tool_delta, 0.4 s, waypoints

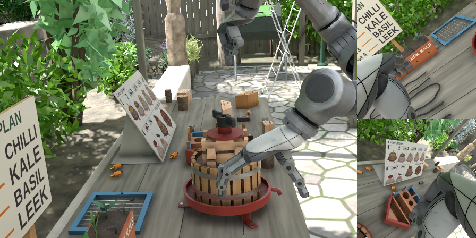R 131 213 1218, 1 100 0, -40 0 92, 0, tips 22 47 87, 19 52 135, 7 47 80, -11 43 72. L 138 400 781, -3 100 1, 99 3 -13, 104, tips 7 27 126, 25 -129 125, 7 -129 125, -12 -129 121. Base. Camera 602, -2 29 96, 100 7 0

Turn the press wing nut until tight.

done
